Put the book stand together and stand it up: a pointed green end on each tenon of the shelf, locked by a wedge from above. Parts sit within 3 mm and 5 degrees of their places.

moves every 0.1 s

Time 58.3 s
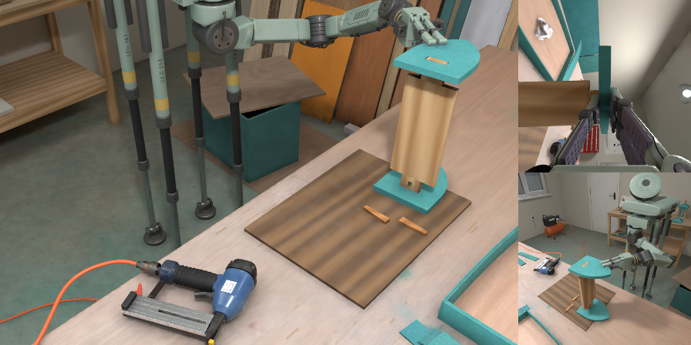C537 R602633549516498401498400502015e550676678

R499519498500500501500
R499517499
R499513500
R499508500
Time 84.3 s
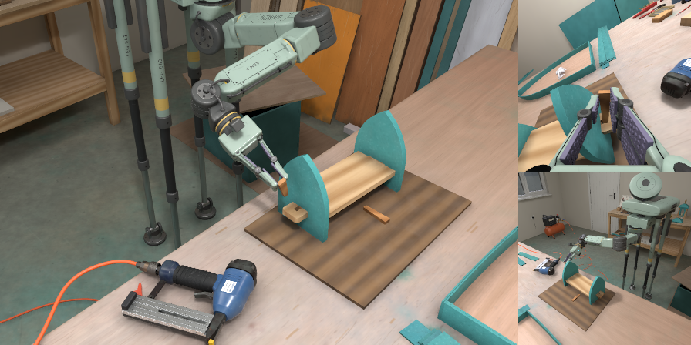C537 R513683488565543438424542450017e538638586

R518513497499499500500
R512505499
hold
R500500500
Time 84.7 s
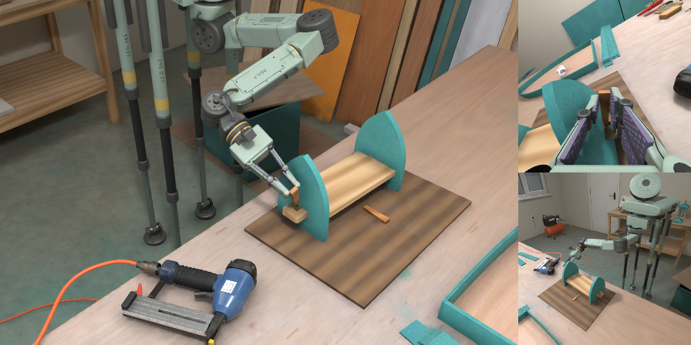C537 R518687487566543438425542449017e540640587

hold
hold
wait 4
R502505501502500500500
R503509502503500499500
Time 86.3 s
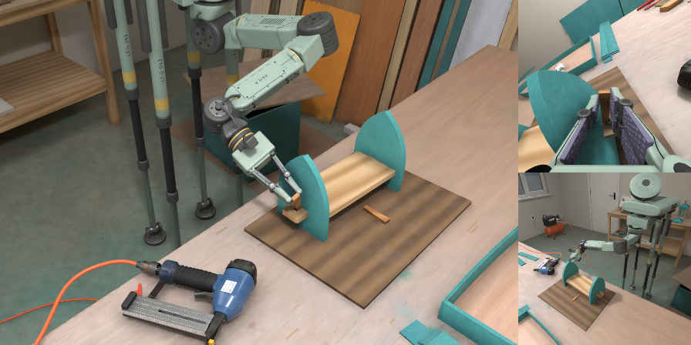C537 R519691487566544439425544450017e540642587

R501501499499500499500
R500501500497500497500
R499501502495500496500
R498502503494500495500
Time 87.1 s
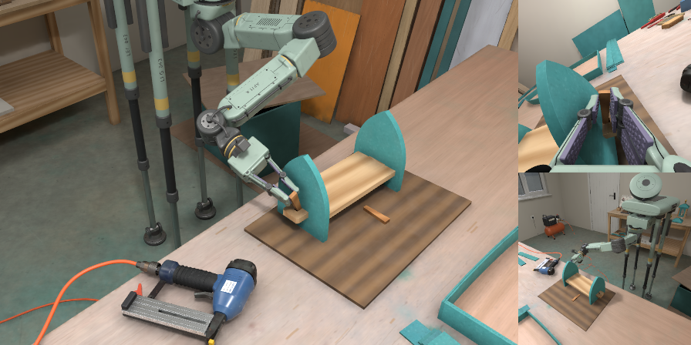C537 R518692489571527434431546444017e537641584

R498502503496500496500e495498495
R499503502497500497500
R499503502497500498500e496499496
R499503502497500498500e495496496
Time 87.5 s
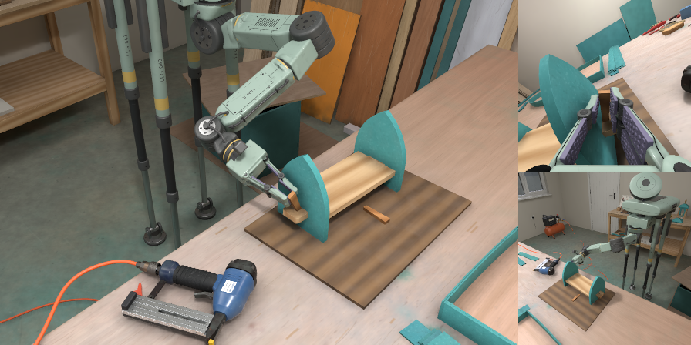C537 R517694490571521433433546442017e536640582

R499501501e496495497
hold
hold
hold
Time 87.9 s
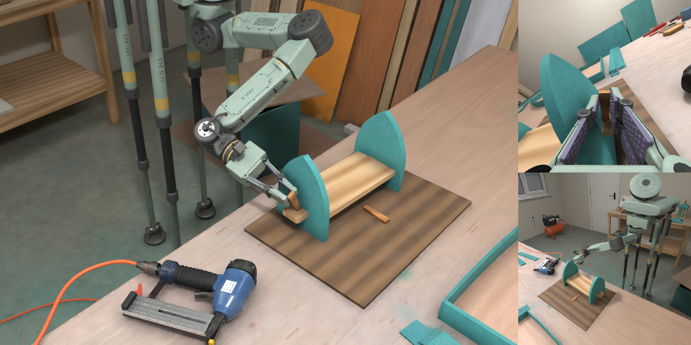C537 R517694490572519433433546441017e535639582

R500500500500500500510
R500500500500500500506
hold
hold
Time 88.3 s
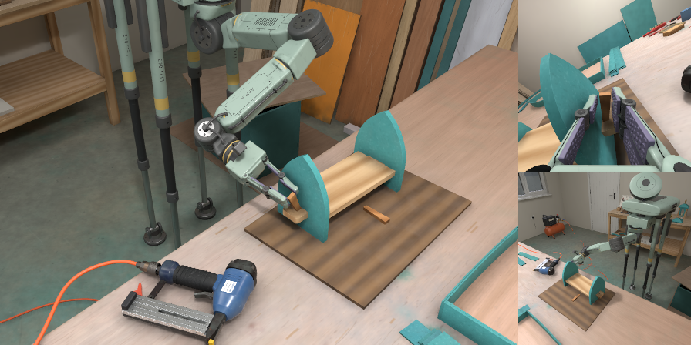C537 R517694490572519433433546441023e535639582

R499497499
R497492497
R495487496
R495486496
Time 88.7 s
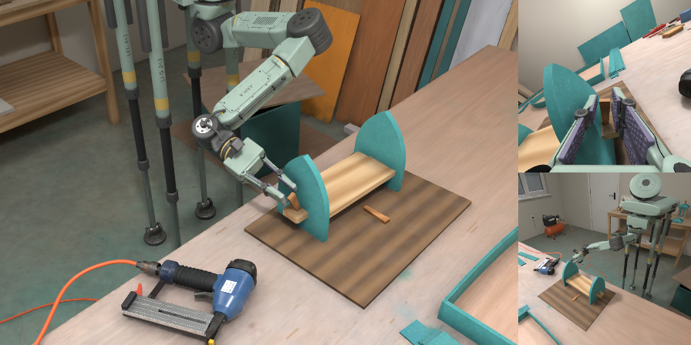C537 R516690489572519433433546441023e534638581

R496489495500499500489
R497496494499498500500
R498502492499497499477
R498504492498496499500
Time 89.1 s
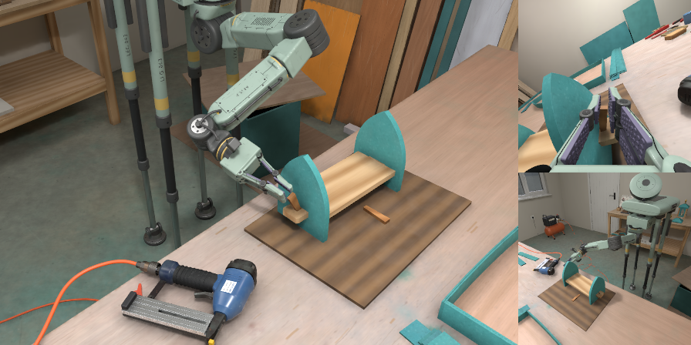C537 R515689486574518435435546439008e532638579

R499502495497497501500e493504492
R503499501495498504500e498496500
R506496505493498506500e502492505
R508496506492498508500e504493507
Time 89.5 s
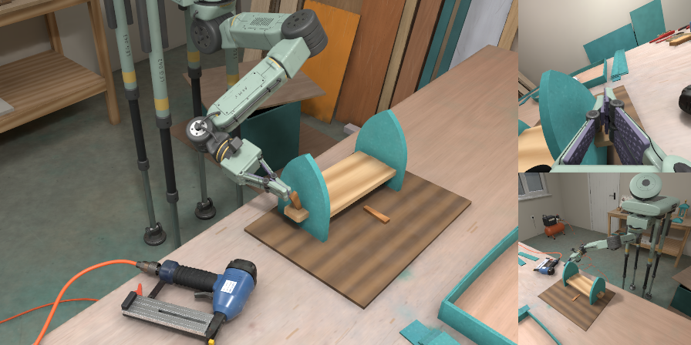C537 R516688487575518436435536433000e530637578

R508497506491497509500e507498508
R508500506491497508500
R507502506491498508500
R506503505492498507500e506502505
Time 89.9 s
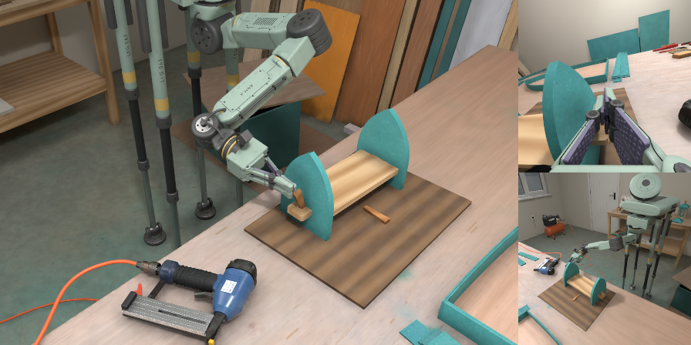C537 R518688489575519436434519428000e534638581

R505504504494498505500e501496502
R504507504e498494500
R503510503e498498499
R501512501e498503497
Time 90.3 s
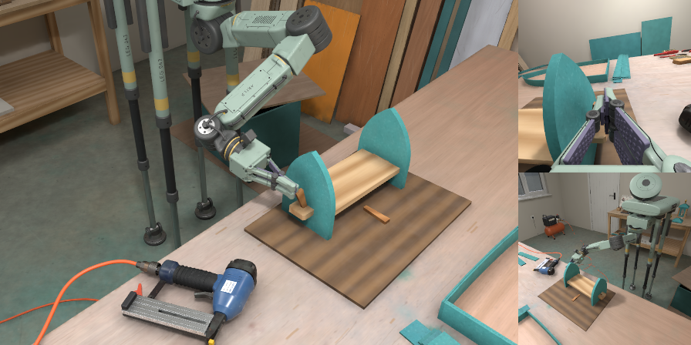C537 R519690490575517436434514426000e534637582

R500515499e499506496
R500517500502500502500
R502518501
R503520501
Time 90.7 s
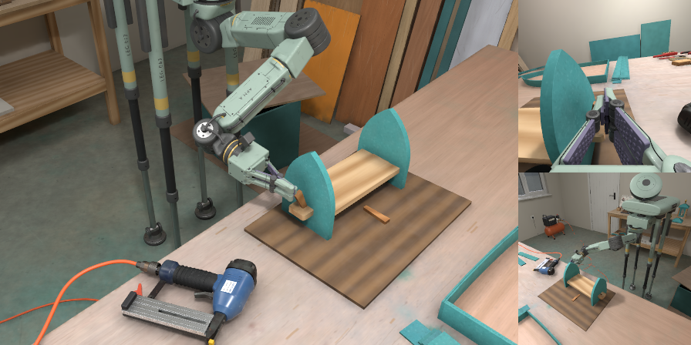C537 R519691490575515436434513426000e533638580

R503521501
hold
hold
hold
R504522502504499504500
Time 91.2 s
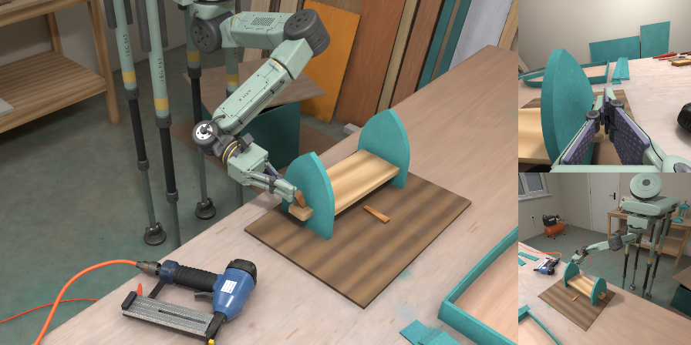C537 R518691489575514436434514426000e532639579

R504525502
R504527502
R504529502
R505529502
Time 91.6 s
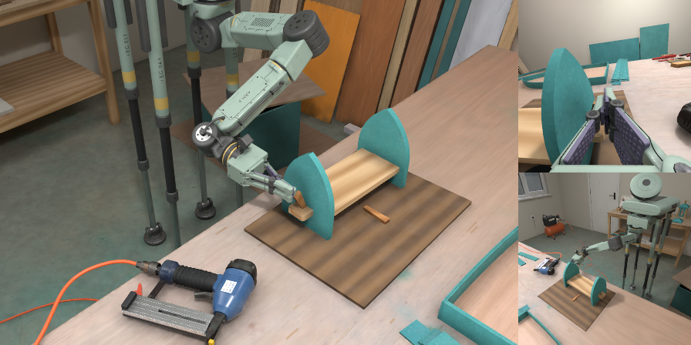C537 R518691489575512435434513426000e532639579

hold
hold
hold
R505524502
R504521501
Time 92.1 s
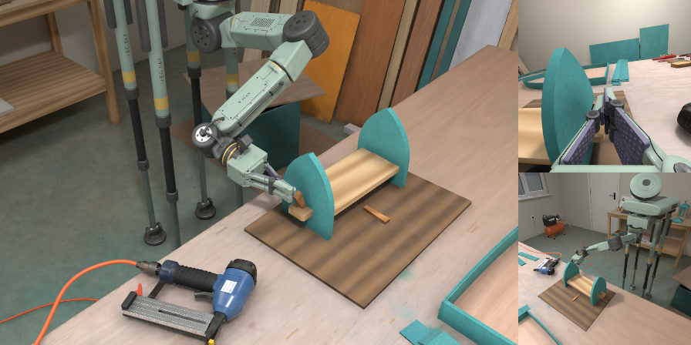C537 R518691489575512435434514426000e532639579

R503517500506498505500
R502513499
R501510499
R500506498504499504500
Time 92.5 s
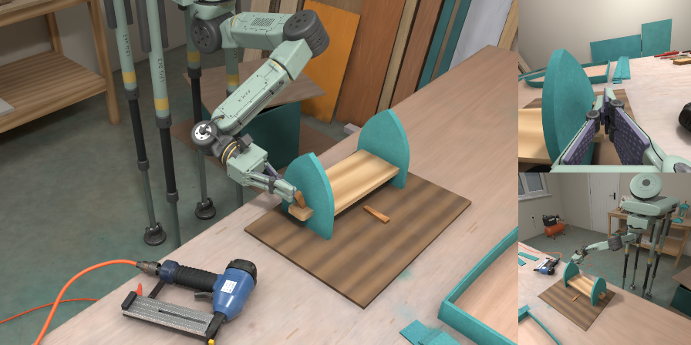C537 R518691489576515437435515425000e532639579

R499503498
R498500497503500501500
R497498497505501498500
R497496497506502496500
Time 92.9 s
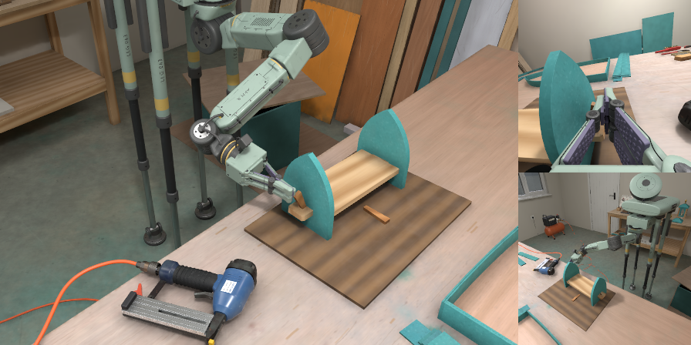C537 R518691488576518438435519426000e531637579

R497495497507502495500
R497496497508502493500
R498496495508502493500
R500497495508502493500e492490497
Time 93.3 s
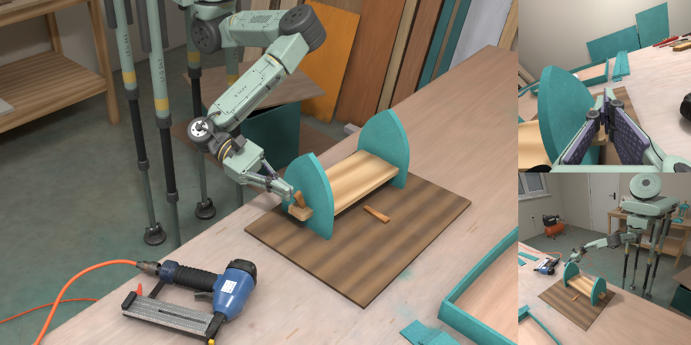C537 R516689487576518437436532431000e529634578

R501499496507502494500
R500499497505501495500
R500500498
hold
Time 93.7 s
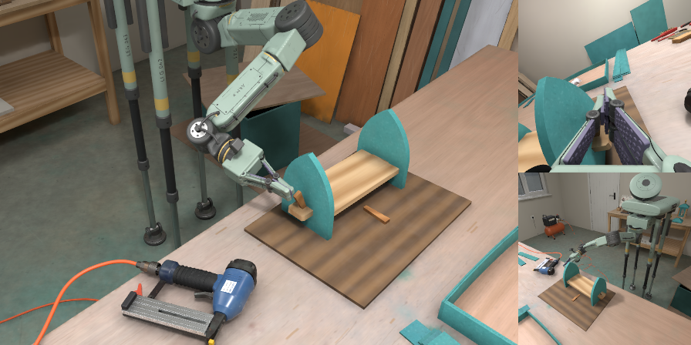C537 R517688485576517438437542434000e527632577

hold
hold
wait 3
R502503501500501500500
R504504502
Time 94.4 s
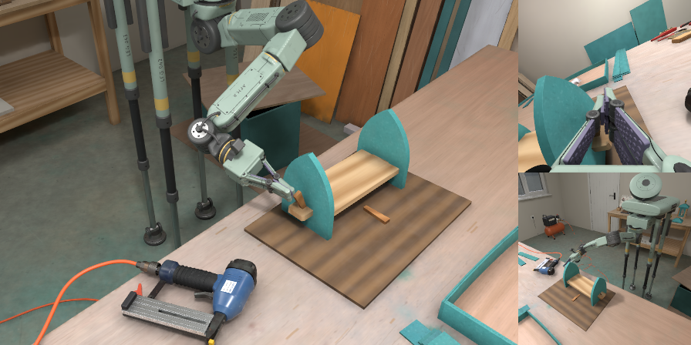C537 R517689486576517437437542435000e527632577

R506502503
R505499504
R505498505
R506497505
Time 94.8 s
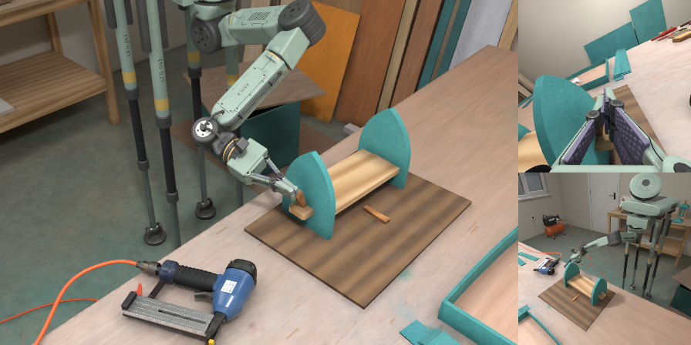C537 R519689487576517437436542435000e529631579

R507497506
R506498506
R506499506
R506499505
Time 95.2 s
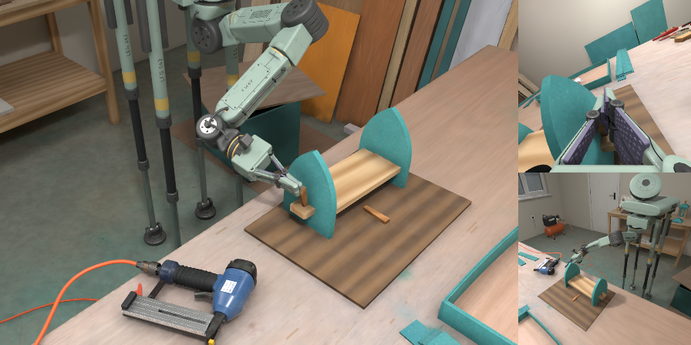C537 R522688489576517437436541435000e530630581

R504499503
hold
hold
R500501500
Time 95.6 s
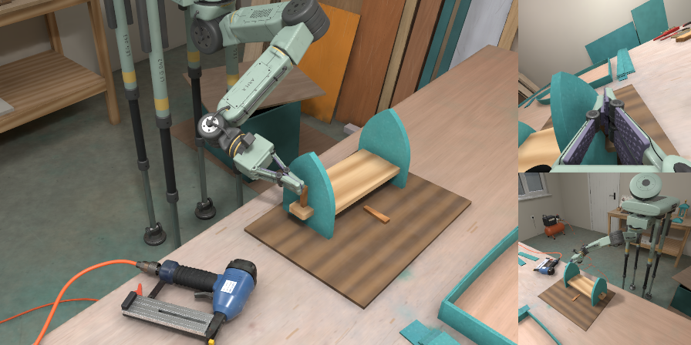C537 R523687490576517437437542435000e531629582

hold
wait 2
R500500501498499502500
R501500501495499504500
R502500502493498506500
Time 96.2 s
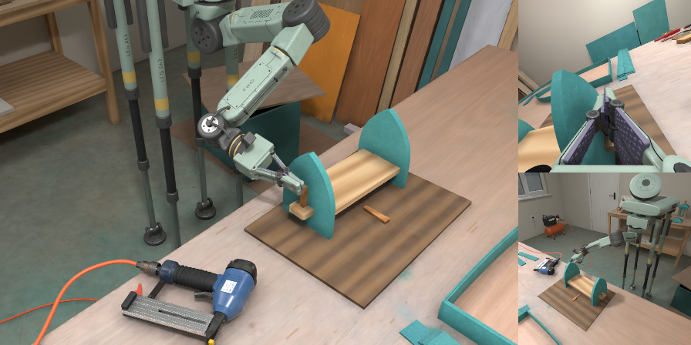C537 R523688490576517437436538433000e532630582

R502500502492498507500
R501500502492498508500
R501501502492498508500e505504503
R501501502492498507500
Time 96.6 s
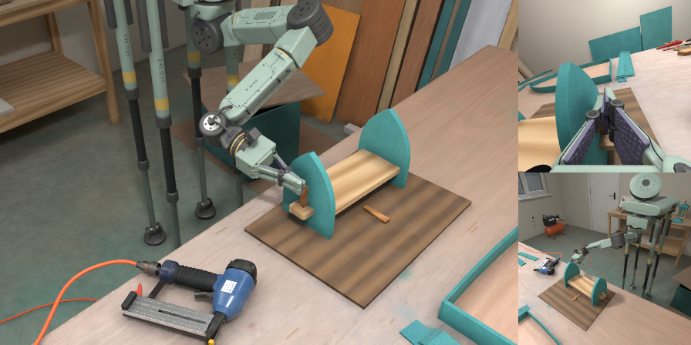C537 R523688491576518437435522428000e534633584

R501501502494499505500
R500503501496499503500
R500504501
R500506500
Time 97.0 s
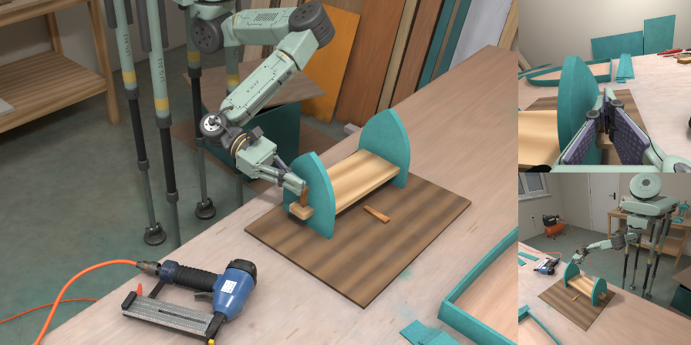C537 R523689492576518437435514425000e535635584

R500506500
R500507500
R500509501
R501508501501500501500
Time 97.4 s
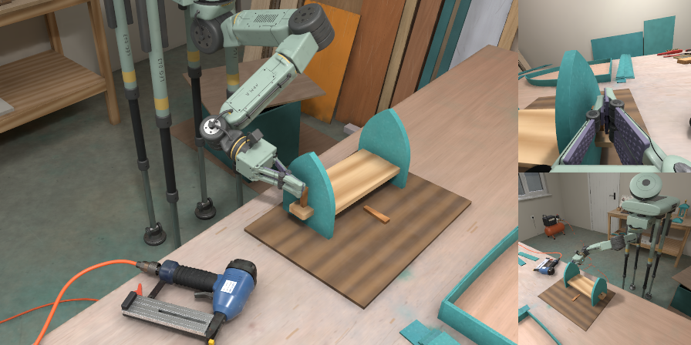C537 R523690492576517437435514425000e535636583

hold
hold
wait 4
R501507501
R501510501
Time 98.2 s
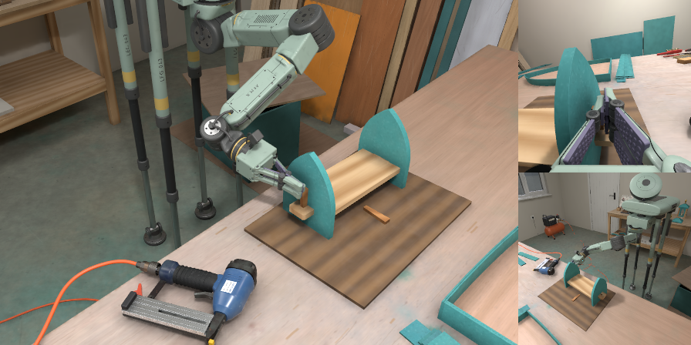C537 R523691492576517437435514425000e535637583

R501513501
R501513500
R500512500
R500511501
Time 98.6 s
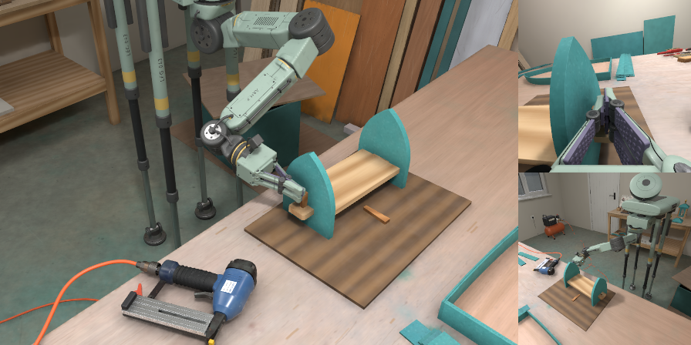C537 R523694492576517437435514425000e535639583

hold
hold
hold
R500507500
R500508500
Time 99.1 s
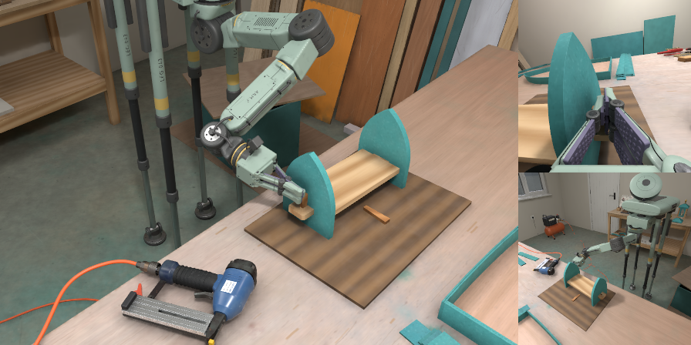C537 R523695492576517437435514425000e535639582

hold
R500507501
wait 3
R500507501
hold
hold
R500499500
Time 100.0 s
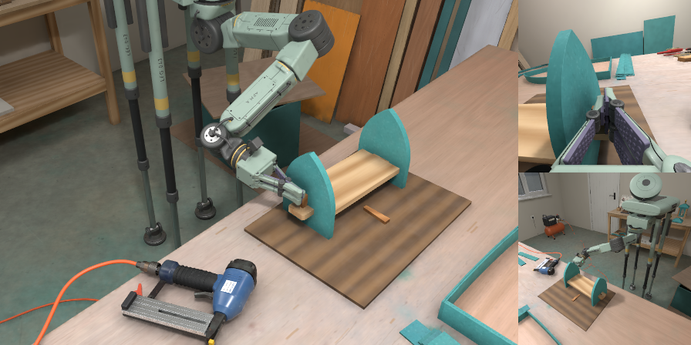C537 R523695492576517437435514425000e535640582

R497491501502500501512
R489484505
R480483510500500500523e494488498
R474486512e492490495
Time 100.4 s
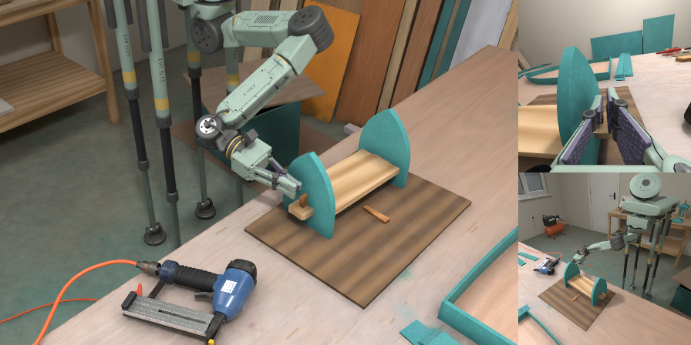C537 R519690494576518437435514426010e534636583

R471489514500500500520e491494493
R471487516e490494493
R471484517500500500506
R477484514
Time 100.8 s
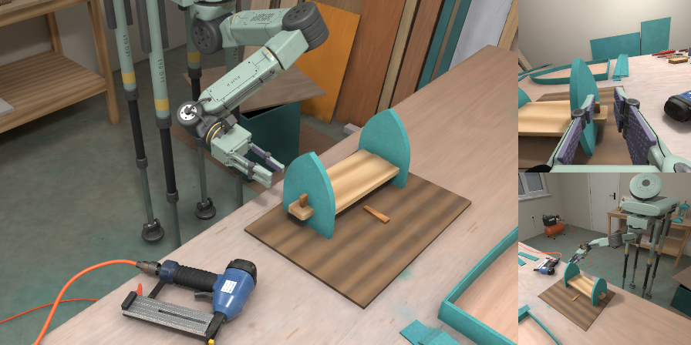C537 R507685500575518437434514426033e531633580

R485487510
R493492505
hold
R500500500
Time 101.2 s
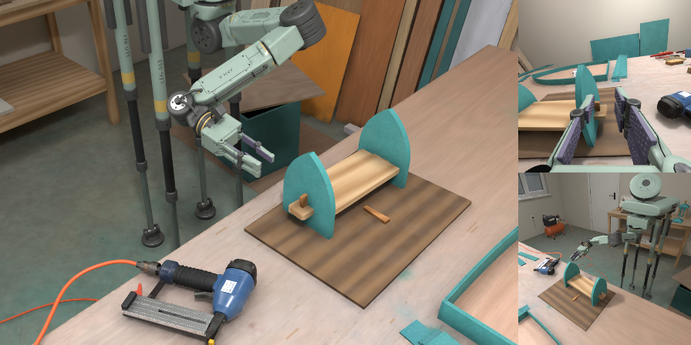C537 R503681503575518437434514426033e529632580

hold
B501500500
B508494500
B520486500
B529479500
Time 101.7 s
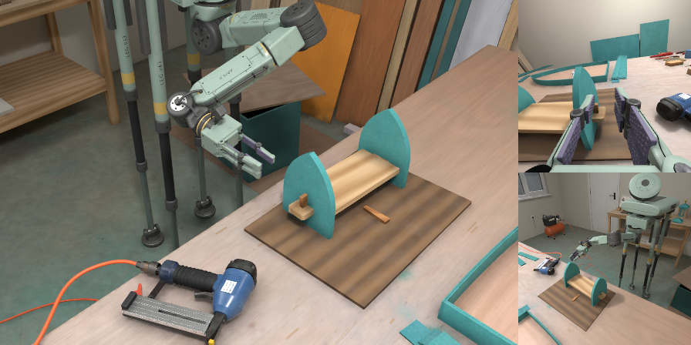C537 R503680500575518437434514426033e530632575

B531478500
B522484500
hold
hold
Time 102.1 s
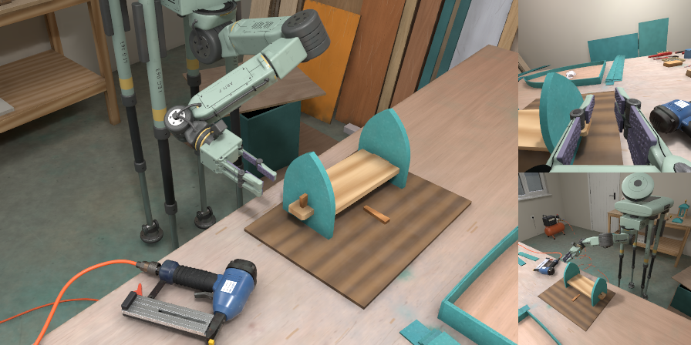C537 R504682487576518437435515426033e530632564

hold
hold
hold
hold
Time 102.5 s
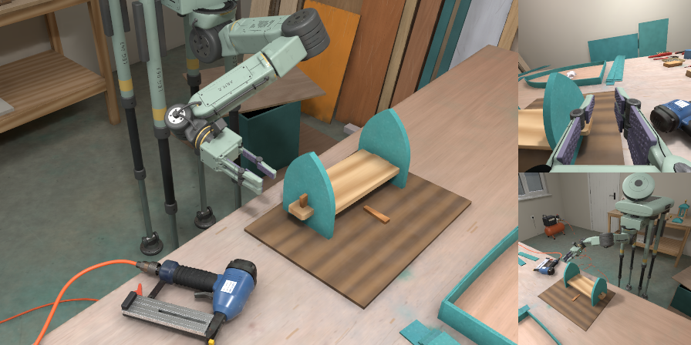C537 R504681488575518437435514426033e530632565

R504490501502500502500
R510479501504500504500
R518467502506500508500
R523461502509500510500
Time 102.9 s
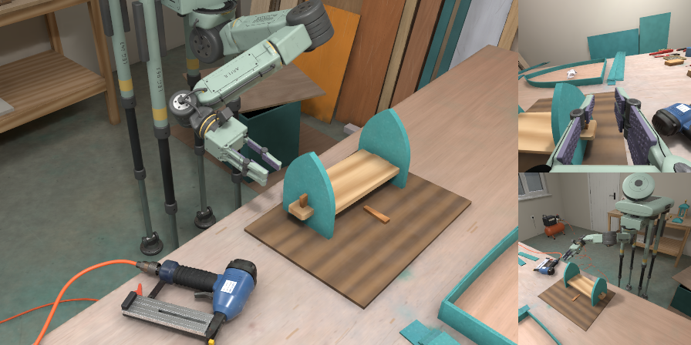C537 R507674488574526438434514426033e534627571

R528461503511500513500e525490541
R531466503512500514500e526505536
R533474503513500515500e523508531
R533480503513500514500
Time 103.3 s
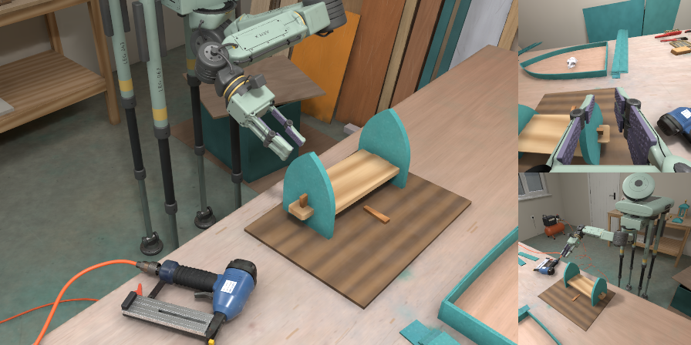C537 R520659490567550445431513429033e544626587

R532485503512500514500
R533490504512500514500
R533496504513500515500
R532502504513500515500
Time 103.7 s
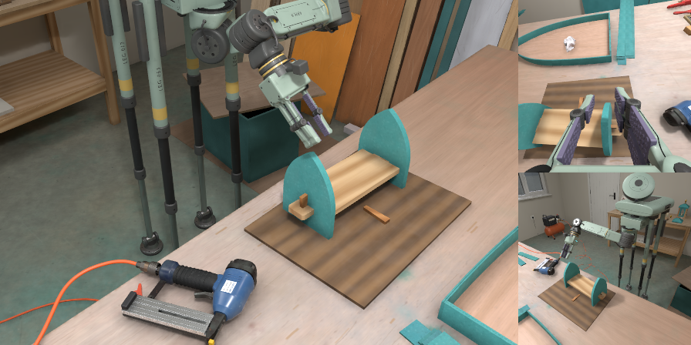C537 R534655491553573456428511431033e548627594

R532507503513500514500
R532512504512500514500
R532518504513500514500
R532523504513500514500e501510494
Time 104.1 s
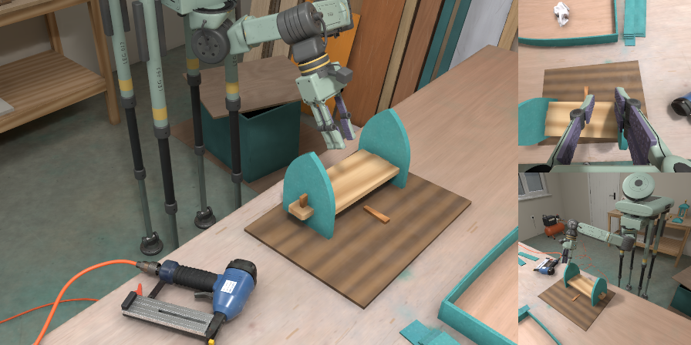C537 R547659493536589471426508433033e550632594

R532529504513500514500
R532534504513499514500
R531539504512500514500
R531544504512500514500
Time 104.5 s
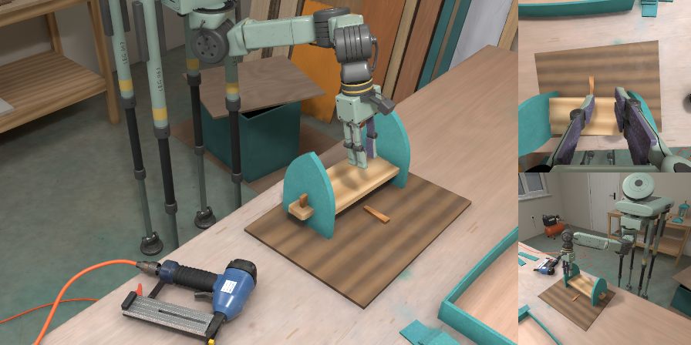C537 R560673495515598489425504434033e549638588

R528546504511500512500
R526548504511500511500
R522547503509500509500
R518544502507500507500
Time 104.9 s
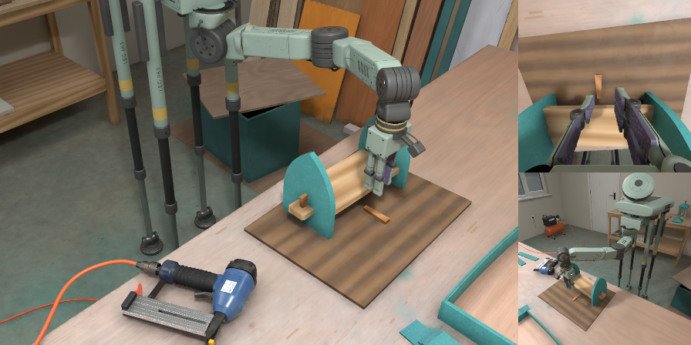C537 R571693497498600504424501435033e547648579

R513534501505499505500
R508523501503500503500
R504511501501500501500
hold
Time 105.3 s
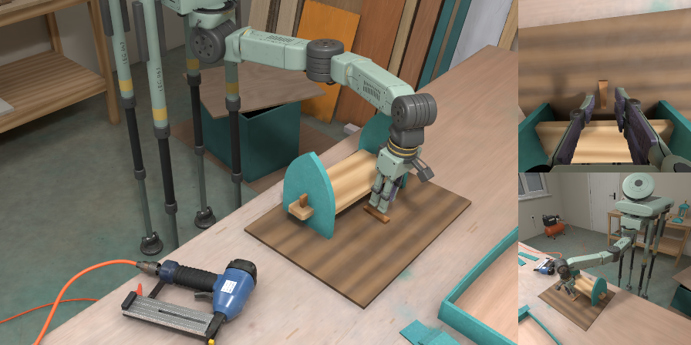C537 R575703497492599510424500435033e544653573

hold
hold
hold
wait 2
R501510499
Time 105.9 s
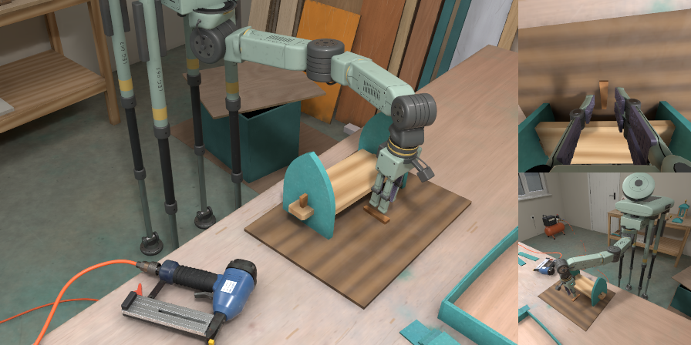C537 R575703497492599509424500435033e544653574

R502520499500499500500
R502524500
R501520500
R500515500
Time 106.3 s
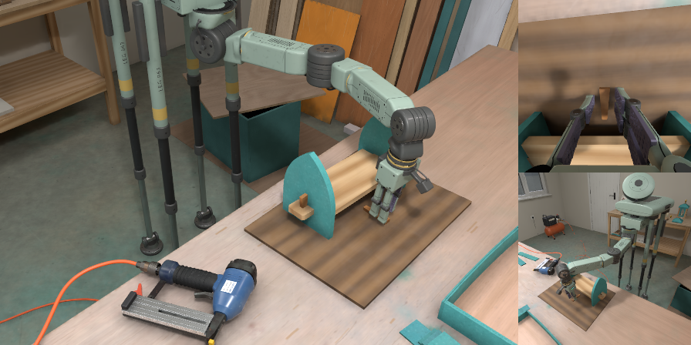C537 R576712497492599509425500434033e544657574

R500512500
R500508500
hold
hold
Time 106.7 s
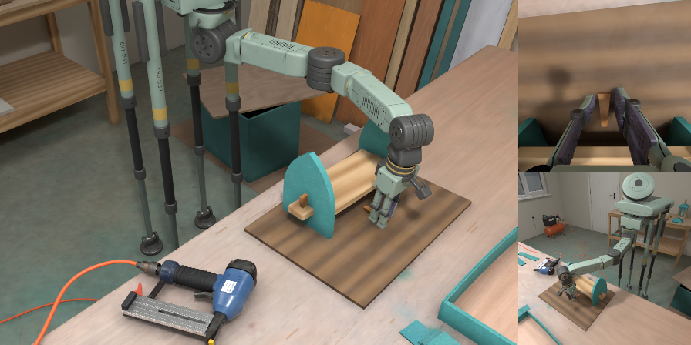C537 R576715497492599509425500434033e544659574

R500499500500500500467
hold
hold
R500500500
